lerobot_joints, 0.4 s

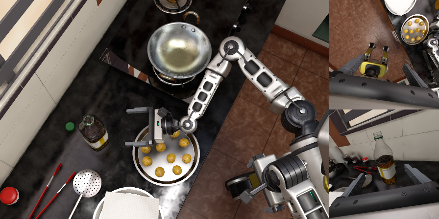R joints 81 74 -109 114 -13 -59 -70, 546 -397 186, 93 -30 -22, -31 -95 -1, 110. L joints 144 4 -91 83 -36 98 -98, 274 -53 460, 0 0 -100, 0 -100 0, 110. Torso joints 437. Camera 593 3 1436, -14 -32 -94, -95 30 4
{"right_j1.pos": 81.3, "right_j2.pos": 73.7, "right_j3.pos": -108.5, "right_j4.pos": 114.2, "right_j5.pos": -13.0, "right_j6.pos": -59.2, "right_j7.pos": -69.6, "right_grip.pos": 100, "left_j1.pos": 144.2, "left_j2.pos": 4.5, "left_j3.pos": -91.4, "left_j4.pos": 83.5, "left_j5.pos": -36.4, "left_j6.pos": 98.1, "left_j7.pos": -97.6, "left_grip.pos": 100, "t1.pos": 437.3}

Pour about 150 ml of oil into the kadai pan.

{"right_j1.pos": 83.2, "right_j2.pos": 72.6, "right_j3.pos": -112.0, "right_j4.pos": 114.2, "right_j5.pos": -13.2, "right_j6.pos": -62.3, "right_j7.pos": -68.2, "right_grip.pos": 100, "left_j1.pos": 144.2, "left_j2.pos": 4.4, "left_j3.pos": -91.3, "left_j4.pos": 83.3, "left_j5.pos": -36.3, "left_j6.pos": 98.2, "left_j7.pos": -97.7, "left_grip.pos": 100, "t1.pos": 435.9}
